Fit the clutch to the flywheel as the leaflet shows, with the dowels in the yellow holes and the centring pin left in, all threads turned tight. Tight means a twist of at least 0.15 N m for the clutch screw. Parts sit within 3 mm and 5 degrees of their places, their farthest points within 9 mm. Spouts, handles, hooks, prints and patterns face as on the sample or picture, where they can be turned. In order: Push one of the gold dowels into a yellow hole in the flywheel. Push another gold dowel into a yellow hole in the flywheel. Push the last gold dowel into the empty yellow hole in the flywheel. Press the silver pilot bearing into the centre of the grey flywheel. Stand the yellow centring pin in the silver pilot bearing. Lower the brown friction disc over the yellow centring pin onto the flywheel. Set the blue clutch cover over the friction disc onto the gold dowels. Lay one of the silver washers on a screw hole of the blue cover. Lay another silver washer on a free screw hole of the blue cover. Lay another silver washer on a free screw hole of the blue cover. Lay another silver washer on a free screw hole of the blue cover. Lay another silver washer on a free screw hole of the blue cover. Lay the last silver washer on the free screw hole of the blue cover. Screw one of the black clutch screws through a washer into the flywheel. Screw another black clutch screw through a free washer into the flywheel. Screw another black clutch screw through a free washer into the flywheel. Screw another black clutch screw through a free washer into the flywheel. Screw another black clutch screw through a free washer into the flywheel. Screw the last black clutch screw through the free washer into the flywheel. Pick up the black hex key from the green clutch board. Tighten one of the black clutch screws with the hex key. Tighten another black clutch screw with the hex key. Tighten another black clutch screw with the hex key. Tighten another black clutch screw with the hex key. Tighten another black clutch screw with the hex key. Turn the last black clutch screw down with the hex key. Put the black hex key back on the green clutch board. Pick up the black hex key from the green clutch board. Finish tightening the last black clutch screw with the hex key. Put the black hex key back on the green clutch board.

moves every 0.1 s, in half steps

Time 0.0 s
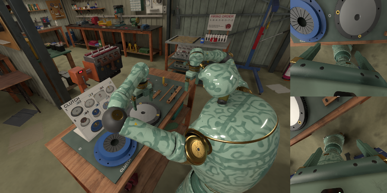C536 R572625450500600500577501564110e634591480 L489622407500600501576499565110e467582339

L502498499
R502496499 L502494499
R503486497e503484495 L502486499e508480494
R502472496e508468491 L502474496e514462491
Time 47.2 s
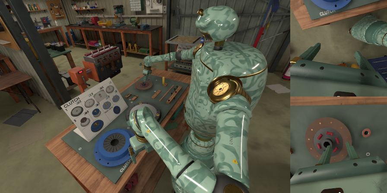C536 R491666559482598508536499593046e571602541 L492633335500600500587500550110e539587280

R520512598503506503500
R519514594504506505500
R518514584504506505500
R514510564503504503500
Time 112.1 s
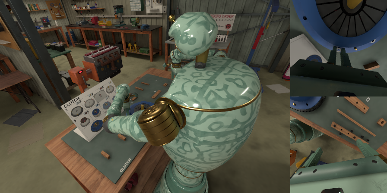C536 R551633484500600500486500599110e622586481 L456669438501600501525501403014e452615365

L500518500
L499512498
L499506498500500500510
L500502500500500500507
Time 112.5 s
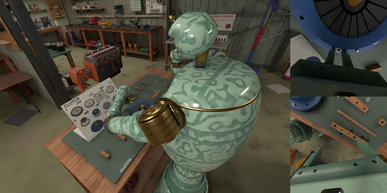C536 R551633484500600500486500599110e622586481 L456671438501600501525501403024e453616365

L502500499
hold
hold
hold
L500480497
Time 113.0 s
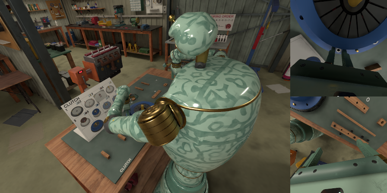C536 R551633484500600500486500599110e622586481 L456671438501600501525501403021e453616365

L499458493500498500500
L492444475500488500500
L486442452500478500500
L479446431499472498500
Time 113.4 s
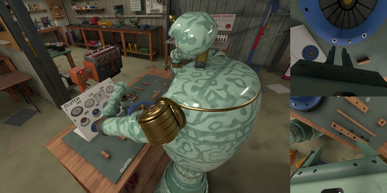C536 R551633484500600500486500599110e622586481 L454659431500600502535502406021e447613360

L476452421499466498500
L474456417499464498500
L475458414497464500500
L476462416497464500500
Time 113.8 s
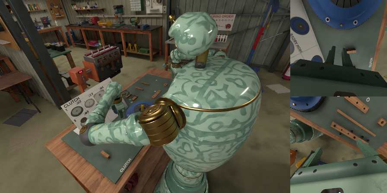C536 R551633484500600500486500599110e622586481 L448649413500600502559501419021e436606343

L476464416499464498500
L476466416499462498500e476470418
L474468417499462498500e483470418
L473470415499464498500e489466415
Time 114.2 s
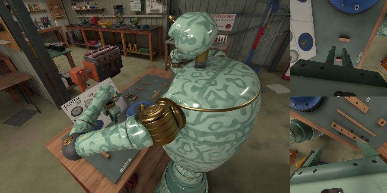C536 R551633484500600500486500599110e622586481 L442642395500600502579501439021e430599325

L476472416499464498500e494466416
L476474416499462498500
L474476417499464498500
L473478415499464498500
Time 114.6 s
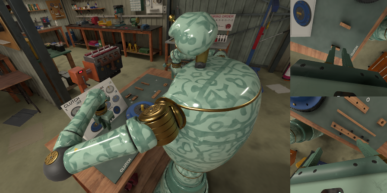C536 R551633484500600500486500599110e622586481 L437637379500600502591501459021e430592306

L476482416499464498500
L477484420500464500500
L478486427498468501500
L484490443497476500500
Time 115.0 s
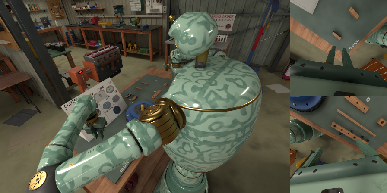C536 R551633484500600500486500599110e622586481 L432633359499600501599501487021e436584288

L489494462499484498500
L493498482500492500500
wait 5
L500500500
hold
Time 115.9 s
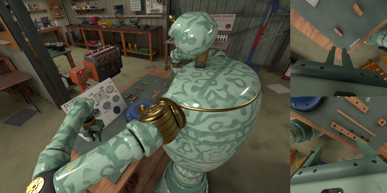C536 R551633484500600501486500599110e622586481 L430633356500600501600500493021e438582283

hold
hold
B499496507
B498489519
B497481533
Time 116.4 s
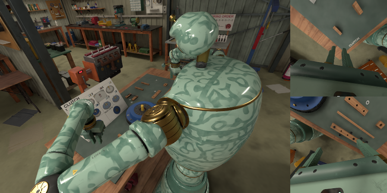C536 R548633486500600501482499598110e621586484 L433633353500600501600500496021e442582282

B495473545
B494467555
B494462563
B494459569
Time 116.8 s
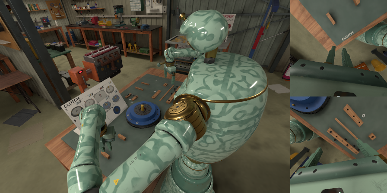C536 R538633493500600501465499594110e611586502 L448633342499600501599500514021e467582274

B494457573
B494457573
B494458571
B494461567
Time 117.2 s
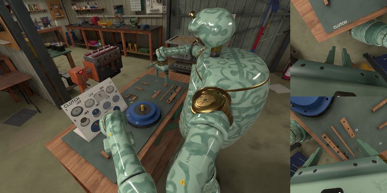C536 R524633499500600501445500584110e592586524 L469633332499600501593501536021e503582269

B494465560
B495470551
B496476539
B497484527
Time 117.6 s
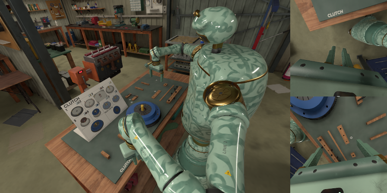C536 R515633501500600501434500575110e576586537 L483633328499600501588501548021e529582271

B498492514
hold
hold
hold
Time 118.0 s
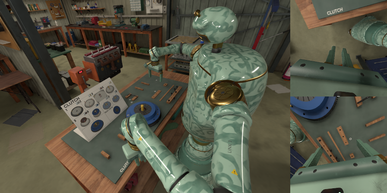C536 R513633501500600501432500574110e573586539 L485633327499600501587500550021e533582272

hold
hold
hold
R499500498500502500460
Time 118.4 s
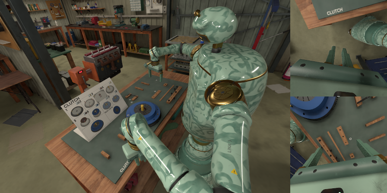C536 R513633501500600501433500574110e573586539 L485633328499600501587500550021e533582272

R489504499500508500460
R477510498500514500460
R463516497500524500460
R451522497500532500460
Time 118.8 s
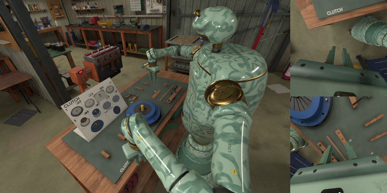C536 R508636501500600501441500581041e569589538 L486633328499600501587500550021e533582272

R446526495500534500484
R445528497501536502500
R445528497501536502500
R446530495501536502500
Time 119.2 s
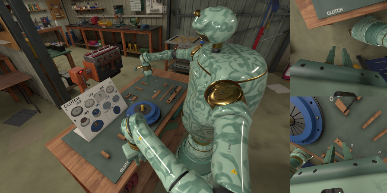C536 R496642500501600501465500594025e558595533 L485633328499600501587500550021e533582272

R446530495501536502500
R445532497498536501500
R445534497498536501500
R445536497501536502500
